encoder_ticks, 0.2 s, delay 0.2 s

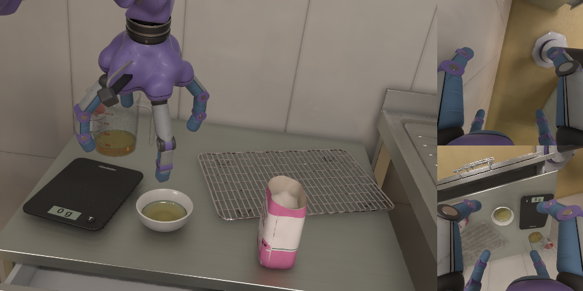R joints -8 95 99 127 -84 -30, 515 -552 240, 16 17 -97, 46 85 23, 159, tips 0 -92 179, 86 0 179, 0 86 179, -86 0 179. L joints -15 128 122 134 -67 138, 444 405 267, 0 0 -100, 0 -100 0, 195, tips 0 110 179, 110 0 179, 0 -110 179, -110 0 179. Camera -7 -1020 616, 74 46 -49, 57 -82 10
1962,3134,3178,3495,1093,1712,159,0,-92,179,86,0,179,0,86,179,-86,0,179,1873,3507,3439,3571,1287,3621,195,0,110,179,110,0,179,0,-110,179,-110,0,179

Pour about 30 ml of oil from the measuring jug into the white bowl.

2028,2963,3129,3427,1115,1618,127,0,-78,179,67,0,179,0,67,179,-67,0,179,1872,3509,3439,3572,1288,3621,195,0,110,179,110,0,179,0,-110,179,-110,0,179
